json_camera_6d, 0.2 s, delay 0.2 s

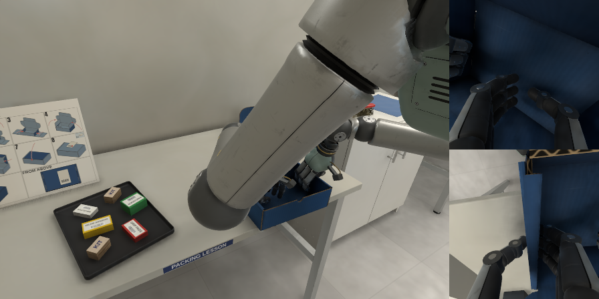R 292 109 942, -13 72 68, -90 20 -38, 4, tips 0 -1 144, 23 21 145, 0 21 145, -23 21 146. L 148 149 886, 24 68 69, -65 64 -41, 15, tips 0 15 142, 23 -18 147, 0 -18 147, -23 -18 146. Base. Camera 577, 2 -88 -48
{"right": {"position": [0.292, 0.109, 0.942], "rotation": [0.410, 0.662, -0.627, -0.903, 0.201, -0.379], "gripper": 0.004, "thumb": [0.000, -0.001, 0.144], "index": [0.023, 0.021, 0.145], "middle": [0.000, 0.021, 0.145], "ring": [-0.023, 0.021, 0.146]}, "left": {"position": [0.148, 0.149, 0.886], "rotation": [0.718, 0.353, -0.600, -0.653, 0.640, -0.405], "gripper": 0.015, "thumb": [0.000, 0.015, 0.142], "index": [0.023, -0.018, 0.147], "middle": [0.000, -0.018, 0.147], "ring": [-0.023, -0.018, 0.146]}, "base": [0.000, 0.000, 0.000]}

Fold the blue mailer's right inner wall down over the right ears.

{"right": {"position": [0.291, 0.110, 0.943], "rotation": [0.415, 0.665, -0.621, -0.906, 0.244, -0.345], "gripper": 0.000, "thumb": [0.000, 0.018, 0.132], "index": [0.023, 0.017, 0.144], "middle": [0.000, 0.013, 0.143], "ring": [-0.023, 0.010, 0.142]}, "left": {"position": [0.146, 0.166, 0.890], "rotation": [0.719, 0.348, -0.601, -0.652, 0.637, -0.411], "gripper": 0.048, "thumb": [0.000, 0.048, 0.149], "index": [0.023, -0.018, 0.146], "middle": [0.000, -0.017, 0.146], "ring": [-0.023, -0.018, 0.146]}, "base": [0.000, 0.000, 0.000]}
